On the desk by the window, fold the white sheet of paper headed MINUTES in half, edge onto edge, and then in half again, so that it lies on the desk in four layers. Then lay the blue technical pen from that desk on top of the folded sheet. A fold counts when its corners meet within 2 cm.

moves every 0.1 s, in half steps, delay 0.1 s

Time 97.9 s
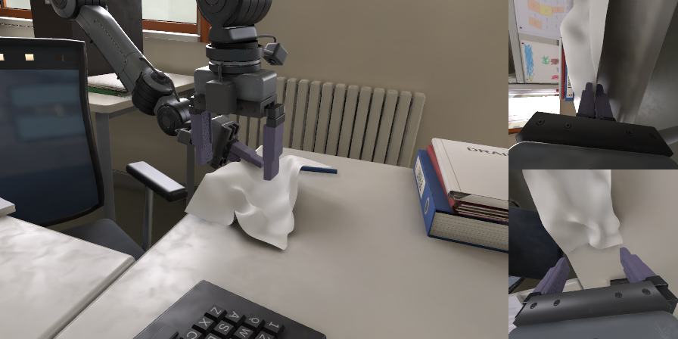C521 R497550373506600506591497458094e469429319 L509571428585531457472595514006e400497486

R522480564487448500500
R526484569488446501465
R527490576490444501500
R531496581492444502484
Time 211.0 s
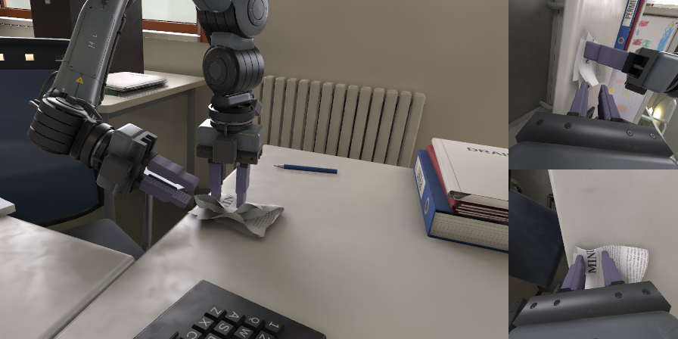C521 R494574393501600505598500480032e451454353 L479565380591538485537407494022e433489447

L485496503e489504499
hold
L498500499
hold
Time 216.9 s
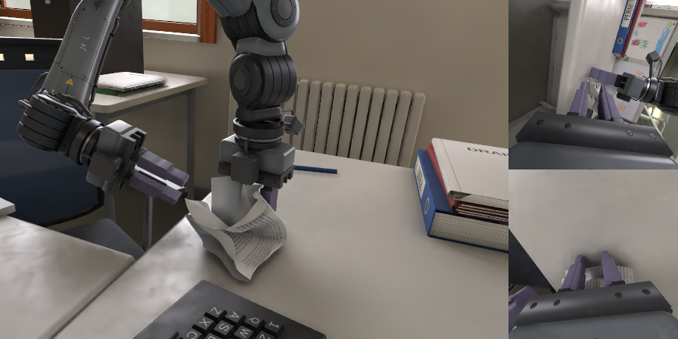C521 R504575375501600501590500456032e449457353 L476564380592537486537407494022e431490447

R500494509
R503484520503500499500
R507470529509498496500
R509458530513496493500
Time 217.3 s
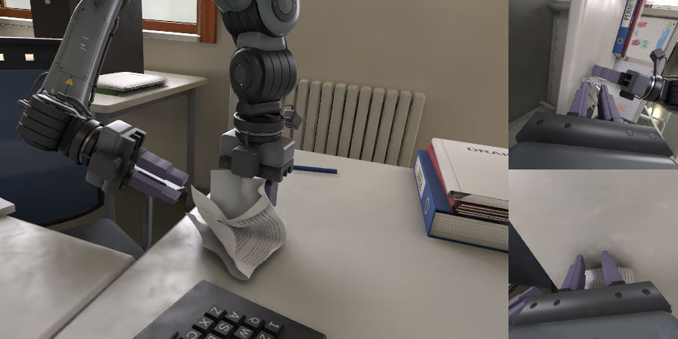C521 R504573378501600503590500456032e450456353 L476564380592537486537407494022e431490447

R507448529519494490500
R503444529526492489500
R499444522529492488500
R499448515528492490500
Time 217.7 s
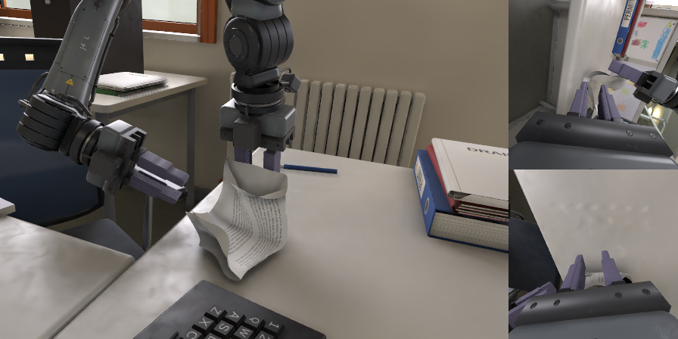C521 R505561384508598519592500460032e453448337 L476564380592537486537407494022e431490447

R497458510524492490500
R499468506518494492500
R498484504511496497500
R499496502
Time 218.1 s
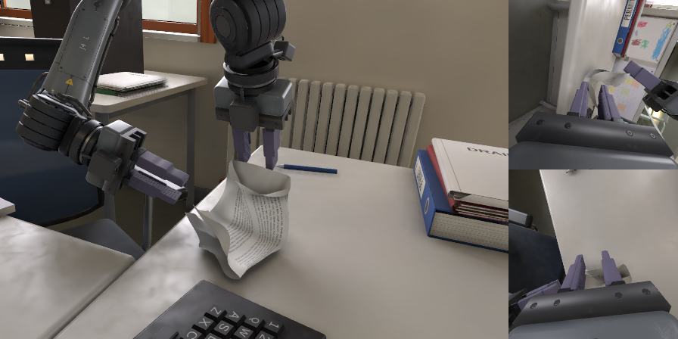C521 R505553386514593534594499465032e450444322 L476564380592537486537407494022e431490447

hold
hold
R502482505500500500497
R505462512500500500492
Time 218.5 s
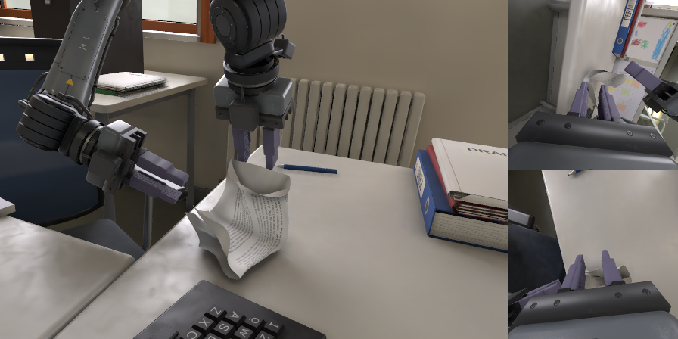C521 R504552386513593535594500465032e450444321 L476564380592537486537407494022e431490447

R508448507
R506446497500502500485
R498450465503506499500
R492458434505512498490
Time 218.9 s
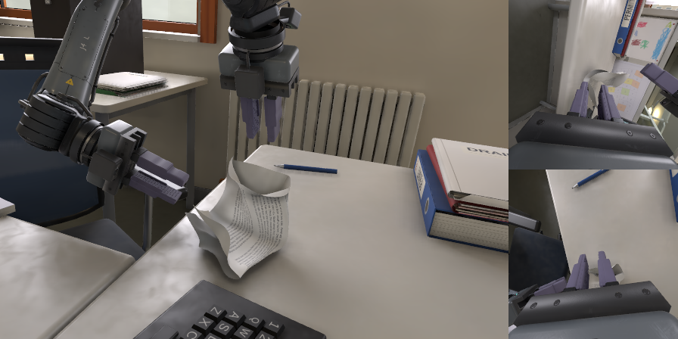C521 R506541386514592536593500464017e451438318 L476564380592537486537407494022e431490447

R490468413509516496500
R490482408511516497497 L500498500499500502500
R490504408509516496500 L499496506495500504500
R492524414507514495494 L501494514492502507496
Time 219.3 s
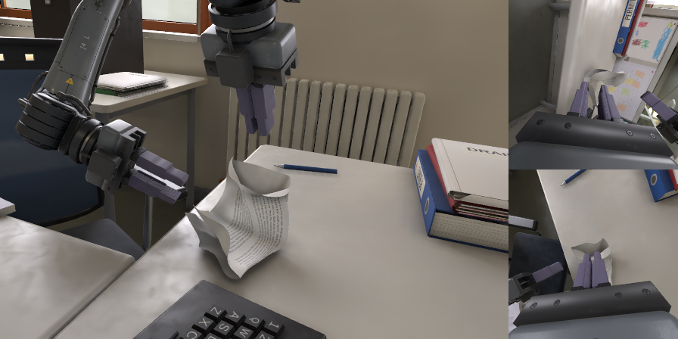C521 R504535367521590539589500454006e441434301 L476564380591538485538408495022e431490448

R491546420506514497500 L502490526487502511500
R495556429506512497500 L503486531485502515493
R495566450505510498500 L508484536483504514500
R497570469503508499500 L509486539483502514500
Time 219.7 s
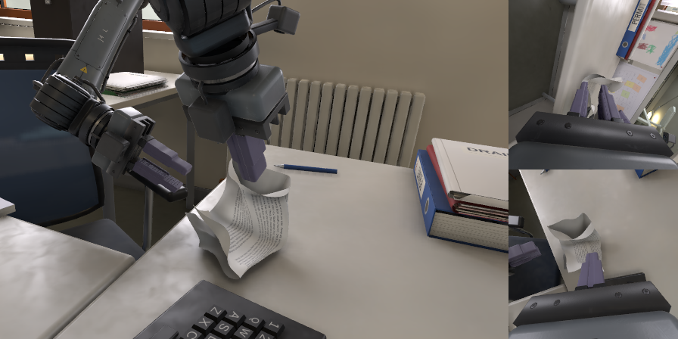C521 R502546350527587541584500445000e432438292 L476561386587545480546411503021e439488457

R499580486 L509488541484502512496e522494573
R498588492 L511486542486502509494e509496575
R497582496 L510486544489502508500e512492570
R497568501 L513488543489500508500e518484564
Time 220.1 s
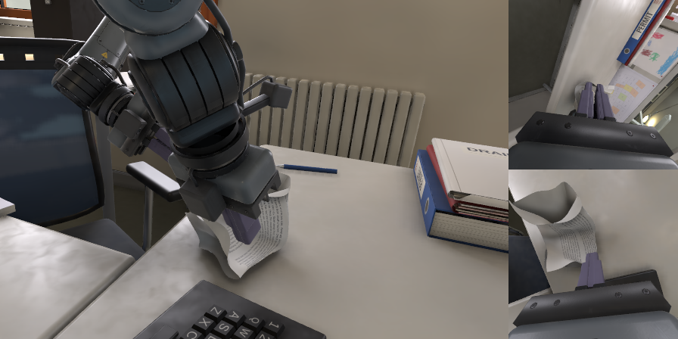C521 R502564347528587541582501443000e432449297 L478558395583549473554417512008e445486473

R500548500 L516490543489500508500e518480560
R499532502 L515494544488502505500e516478559
R501518510501498498500 L514498546488502505500
R504506522504496497500 L515500544486500504492
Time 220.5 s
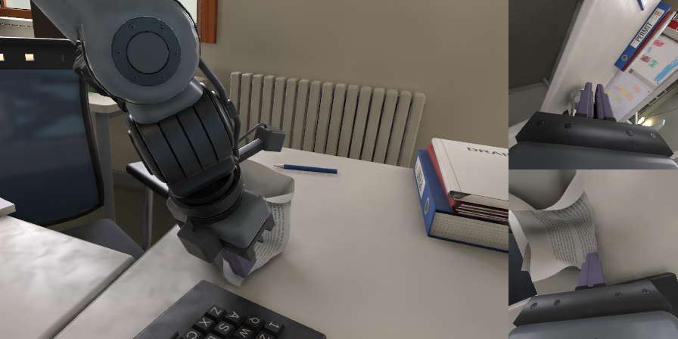C521 R501573348528587541582500443000e432456303 L482556405580551468558421519008e449482486

R510500533506492497500 L516500543486502504500
R511500542508488498500 L516502543486504504500
R513500552509486496500 L516502543487502502500
R513500555510486494500 L516502538487502502500
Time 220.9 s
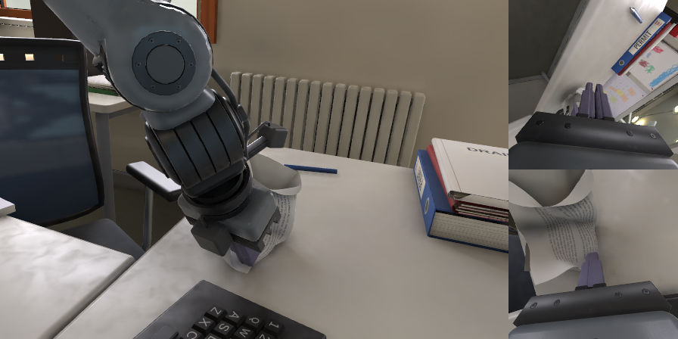C521 R504573355527584548586501449000e434458307 L485556414578550462561425526000e450478498

R513500552510486494500 L511504526489504503500
R514500553512486495500 L509502521492502502500
R514500551510486494500 L505502512
R512500545509488496500
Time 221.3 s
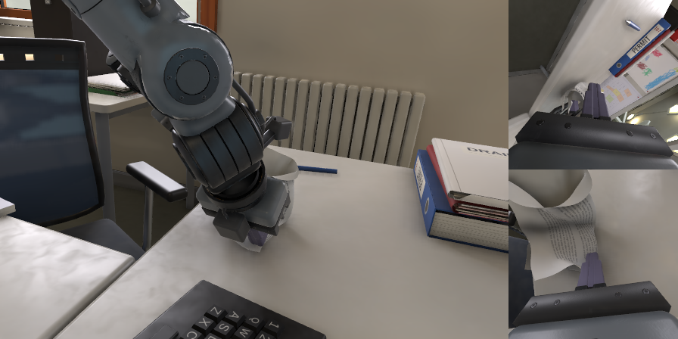C521 R507573367525578557591501459000e437462315 L488557420577548457562428530000e450475505

R508500536506490497500
R506500526505492496500
R503500515504496497500
hold
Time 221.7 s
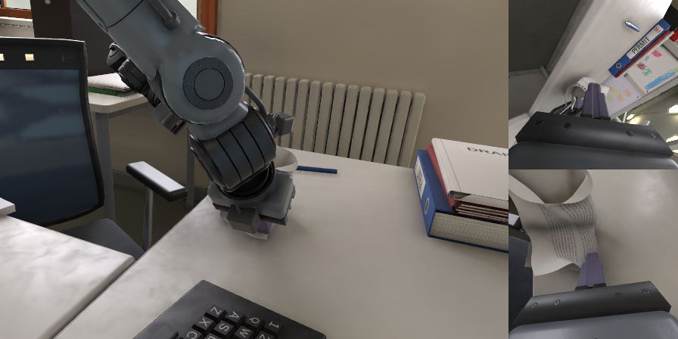C521 R509573374523575563594500466000e439464322 L488557420577548457562428530000e449475505

hold
hold
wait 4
L511496497
L523492492
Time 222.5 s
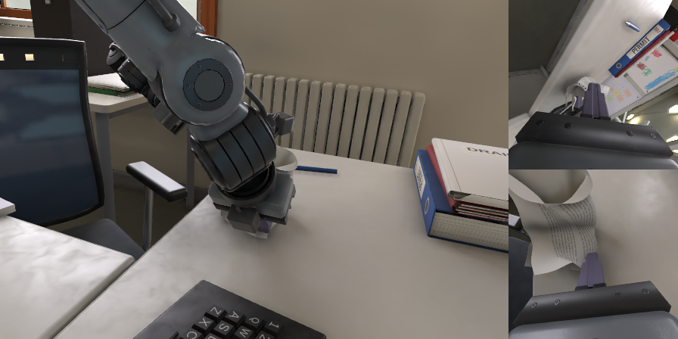C521 R509573375523574563594500466000e439464323 L488557420576548457562428530000e449475505

L536488488
L542484486
L544484481
L541486474500502500500
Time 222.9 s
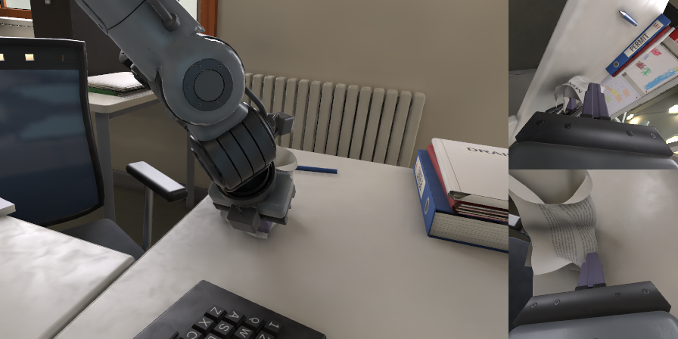C521 R509573375523574563594500466000e439464323 L496554417577548457562428530000e452472505

L534484462499502497500
L524486452499502497500e517498468
L506492447504504497500
L495494447506504497500
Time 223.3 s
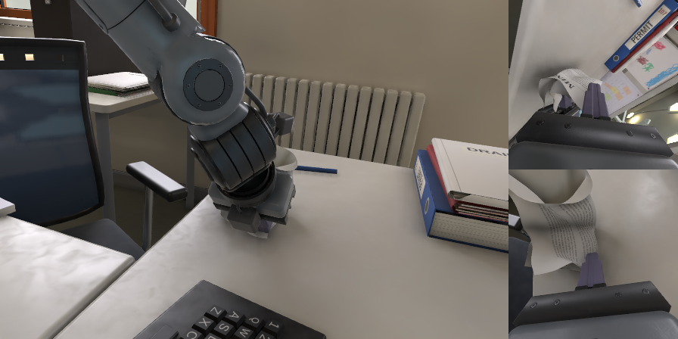C521 R509573375523574563594500466000e439464323 L502551408577547456561427529000e455472500

L485498449512502495500
L482502449515502494500
L481510451517502493500
L480518457523502492500e499516438
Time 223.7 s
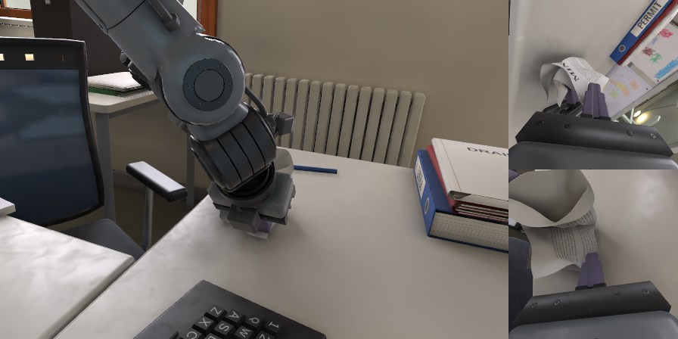C521 R509573375523574563594500466000e439464323 L499551397578548459559422521000e456475491

L478526461524502493500
L479530464524500493500
L479536468524500493500
L481538472524500493500
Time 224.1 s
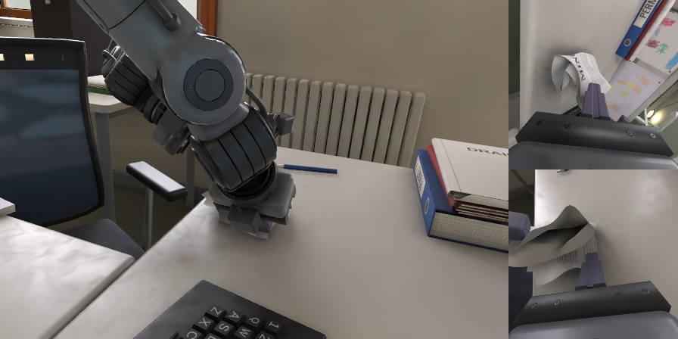C521 R509573375523574563594500466000e439464323 L495557388580550467554416505000e454479477

L483540477525500491500
L483544482524500493500
L486542488516500495500
L492538493511500497500
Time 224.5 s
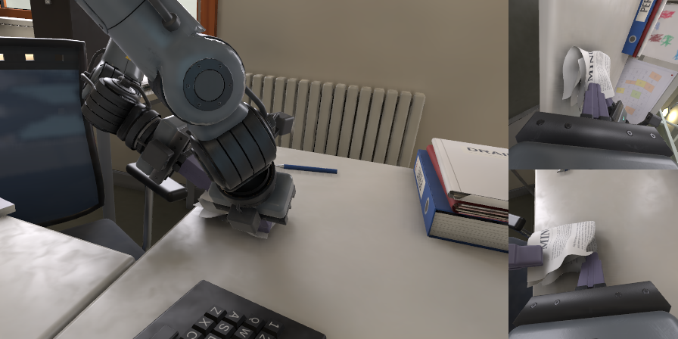C521 R509573375523574563594500466000e439464323 L491566383583550476549414490000e448484464

L496530498
L496522498
hold
hold
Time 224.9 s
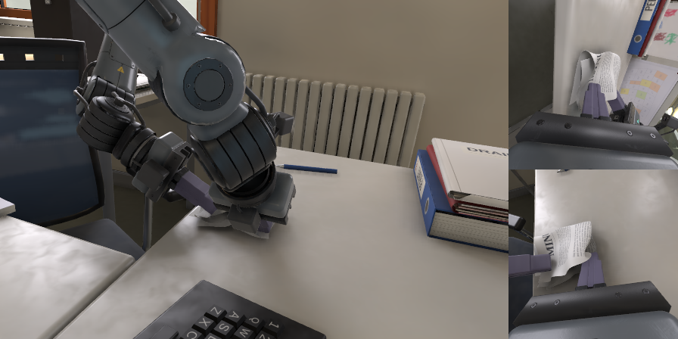C521 R509573375523574563594500466000e439464323 L490572383584550478548413487000e442486458

hold
hold
R501494489 L500502500
R502486476 L500504500
R500480457497500501500
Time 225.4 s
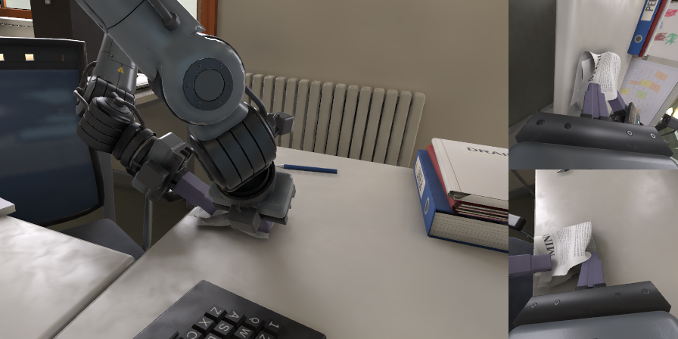C521 R509572374523574563594500466000e439464322 L490572383584550478548413487000e442487458

R501474448496500500500
R501466460491502500500
R502458480486502497500
R502444496478504490500
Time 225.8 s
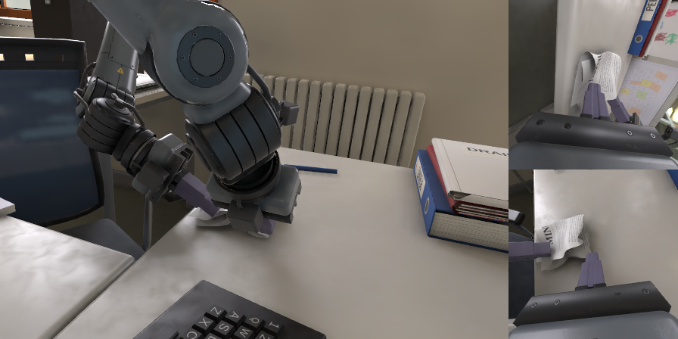C521 R509567364524577560594499465000e438458313 L490573382584550478548413487000e442487458

R502434505470508484500
R502440508466508484500
R503458515465506488500
R509482530463506496500
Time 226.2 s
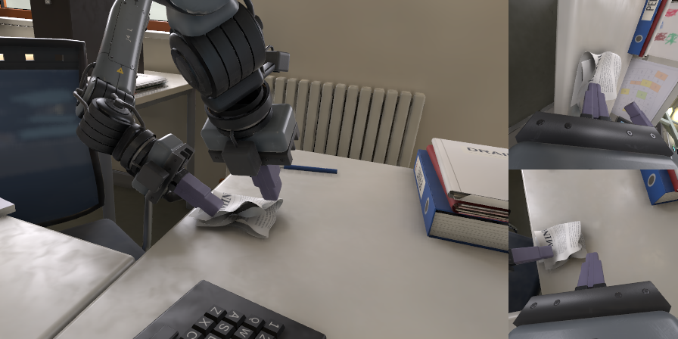C521 R509554365534585541591481463000e439445303 L490573382584550477548413487000e442487458

R511500542460506503500
R514508558457506508500
R516512568458506511500
R515512569463504510500
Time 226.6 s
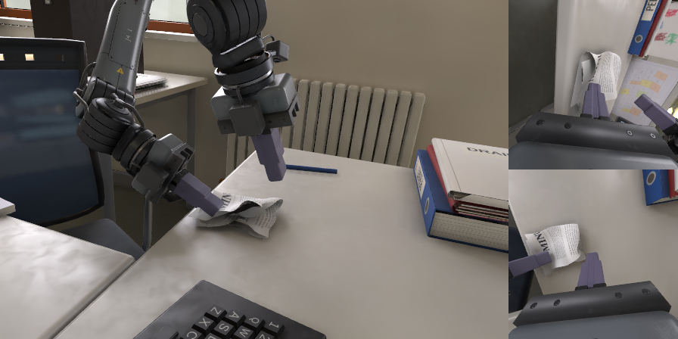C521 R512552373535593513590471466000e449442318 L490573382584550478548413487000e442487458

R509514564468504508500
R504524548481504506500
R499538531494502503500
R498556517
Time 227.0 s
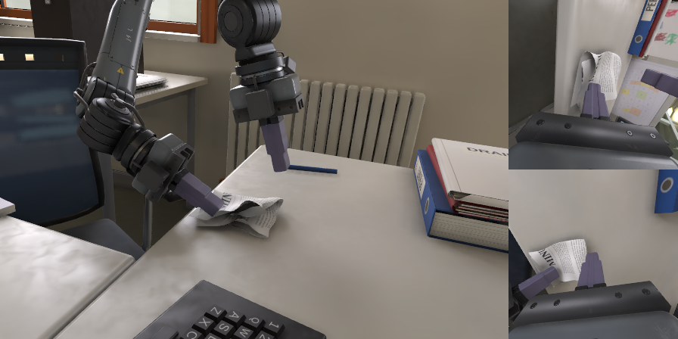C521 R514556387529595491590469470000e454446346 L490573383584550478548413487000e442487458

R498568512501500503500
R498564508
R500552504
R500538500
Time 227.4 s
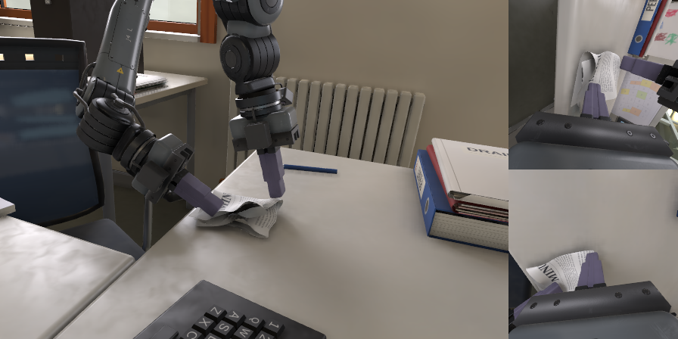C521 R514569389527596491591471470000e450456358 L490573383584550478548413487000e442487458

R500526500
R500514500
hold
hold
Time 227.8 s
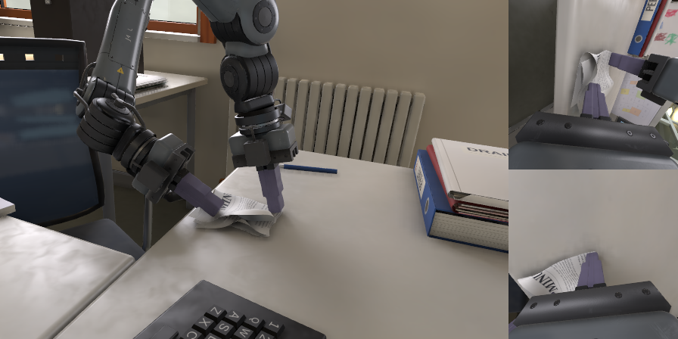C521 R514574389528596490591471470000e446460365 L490573382584550478548413487000e442487458

hold
L499494502
L496488503
L494480503
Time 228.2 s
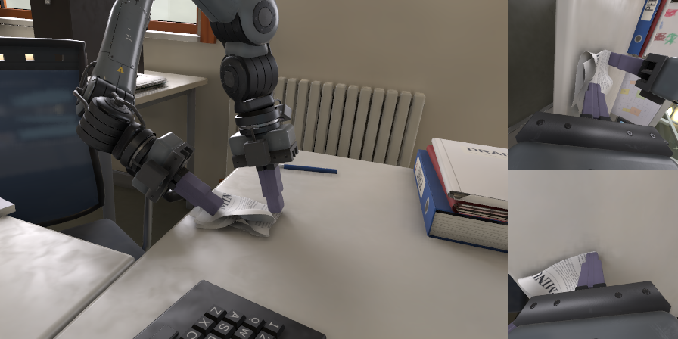C521 R514574389527596490591471470000e446460365 L490572382584550477548413487000e442486458

L491474504
L491478504e521488507
L491486504
hold
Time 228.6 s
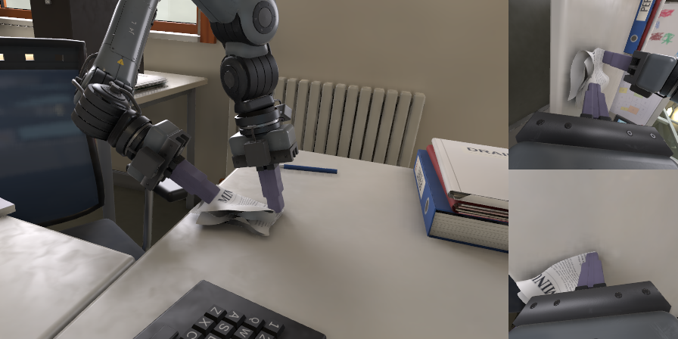C521 R514574389528596490591471470000e446460365 L488567383584550477548413487000e446485461

hold
hold
hold
hold
R500492500503498499500 L500508500
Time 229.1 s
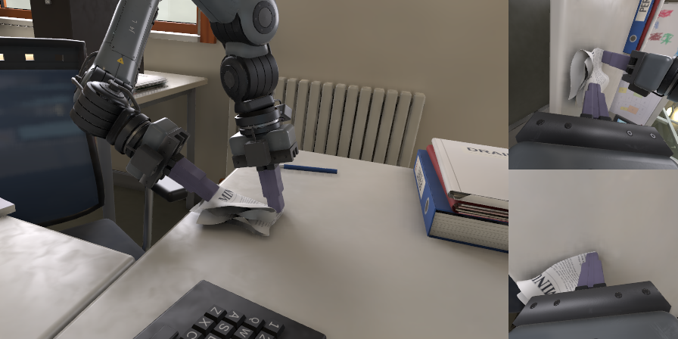C521 R514574389528596490591471470000e446460365 L488567383584550477548413487000e447484461

R502478501505498498500 L503518499
R504464497510496499500 L504522497
R502456492516494500500 L504522497
R498454483528490504500
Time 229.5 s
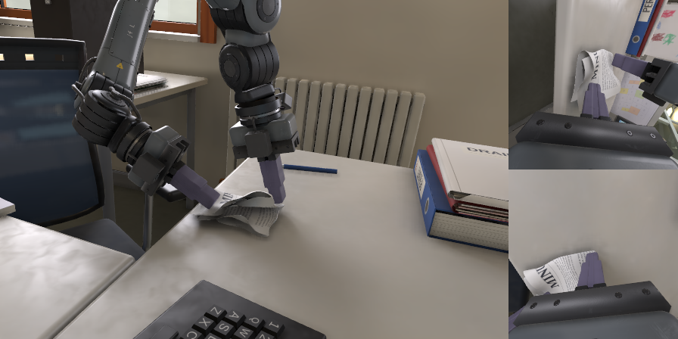C521 R514569389529596496591471471000e450456356 L489571383584550478548413487000e445485460

R493460476540488510500 L500504500
R489478467541486520500 L500502500
R485500465538484527500
R485518474530486528500
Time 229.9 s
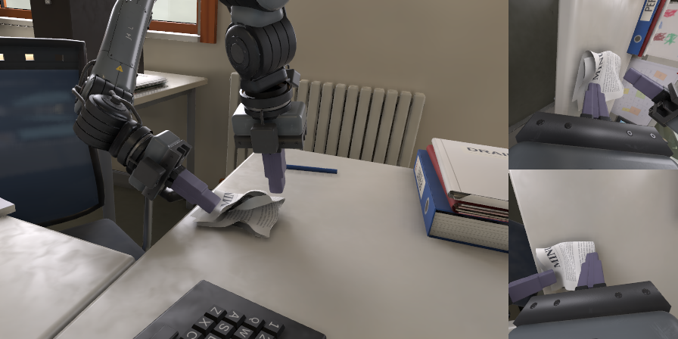C521 R512562383517595524596489474000e451450334 L489571383584550477548413488000e443486459

R486528479522490523500
R491536491511494513500
R495542497
R497540501
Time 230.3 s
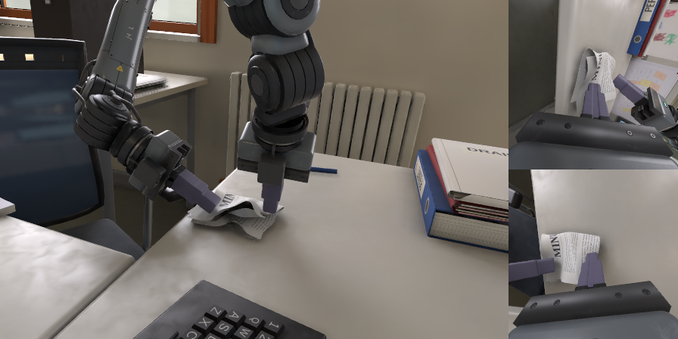C521 R510569379502593538598506480000e450455340 L489572383584550478548413487000e443486459

R498530499498500499510 L497500501
R497516501500500500509 L495494502
R492508502500500500522 L490486501
R485506503 L483480507
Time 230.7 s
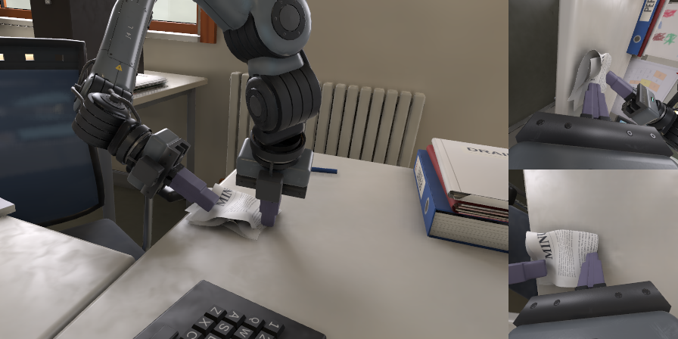C521 R510574379502593538598506480000e447461349 L488571383584550477548413487000e444486459

R480506503500500500539 L475478509
R478504504 L470478513
R475504505500500500540 L469480520
R477504506500502500540 L471482528501500503500e504502522
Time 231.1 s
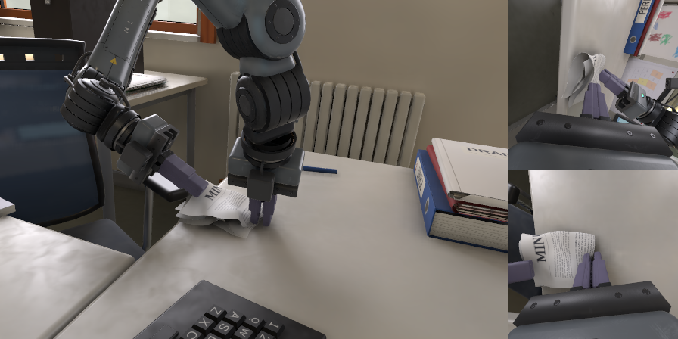C521 R507574380503593538598505480015e448459342 L483566386583550477549414487000e446484462

R478502506500502500540 L481484531e496506532
R478500506500500500536 L494488533501500503500e496506537
R479500505500500500536 L506490531e498502538
R486500504 L518492535e505498537
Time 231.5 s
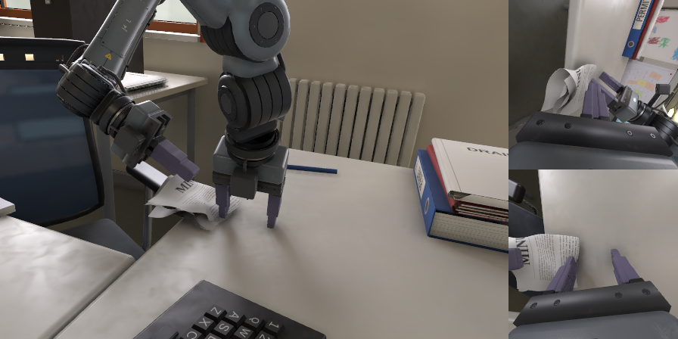C521 R501574381503593538598506480071e447458335 L479562392582552478551415487000e447485468

R493500501498500499516 L522492535502500501500
R495500502 L523494528
R496500503 L516496520
R494500503 L506500510
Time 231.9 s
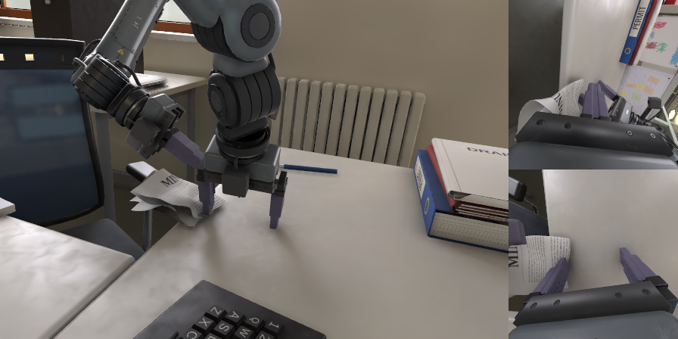C521 R499574382503593537598505480094e447458331 L484561399582553478551415486000e449484476

R496500500
L500500500
hold
hold
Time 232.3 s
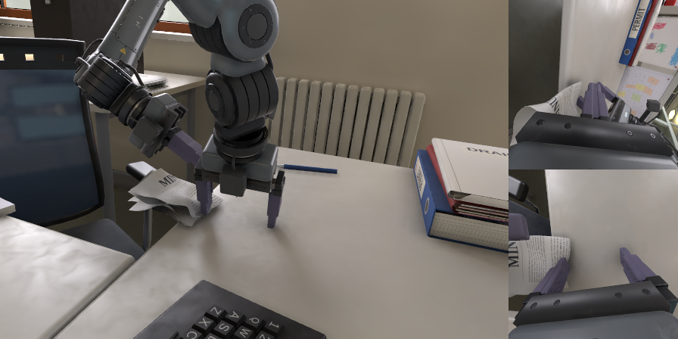C521 R499574382503593537598505480094e446458331 L484561400582553478551415486000e449483477

hold
R500504500498500495500
R500506500499502488500e487510477
R498502499498504487500
R498498499498504487500
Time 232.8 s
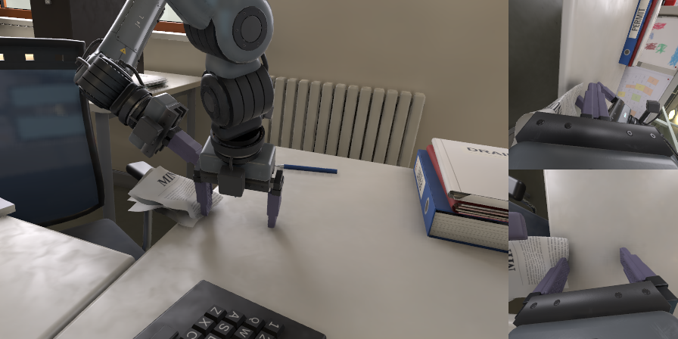C521 R499574382507593537598501479094e445458329 L484561400582553478551415486000e449483477

hold
R499504502497500496500
R499504502
hold
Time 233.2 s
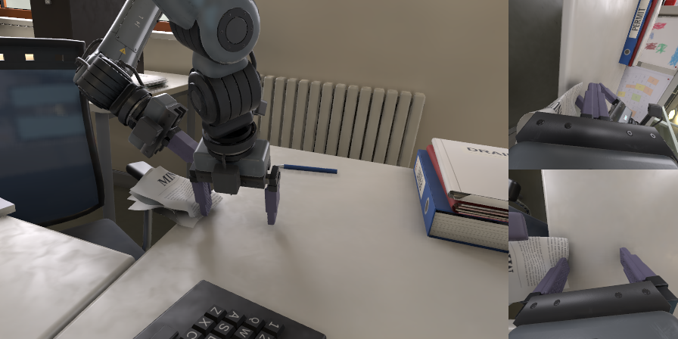C521 R499573382512593535597496478094e444458325 L484561400582553478551415486000e449483477

R498504499501500498500
hold
hold
hold
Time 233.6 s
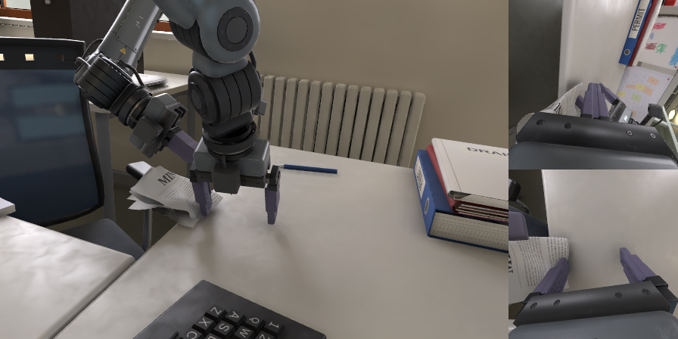C521 R499573382512593535597495478094e444458325 L484561400582553478551415486000e449483477

hold
L497486501500504504500
L496472500502508508510
L492462502504512509507
L481462501502518508509
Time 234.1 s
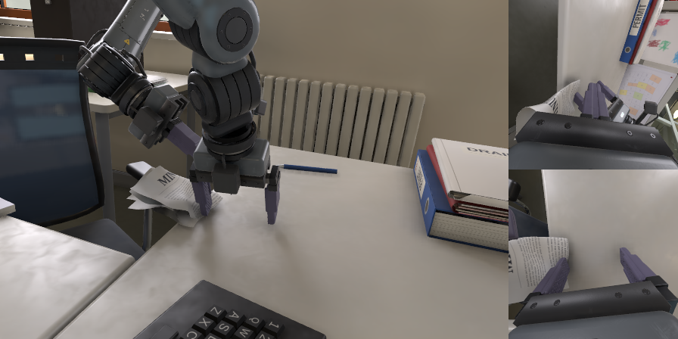C521 R499573382512593535597495478094e444458325 L483557400579556475554417483000e452481480

L463470501502520505500
L447478501500522500511e495496529
L433486498500524500500e475514534
L427490497500524500506e464522533
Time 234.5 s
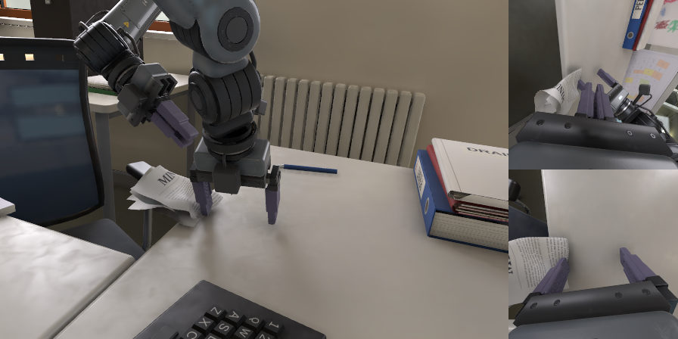C521 R499573382512593535597495478094e444458325 L474551400572559464553419474011e454477488

L429496493499522497500e464522524
L431502490496522495503e458526518
L431510485493522492500e446534516
L433518482489520487500e436536509
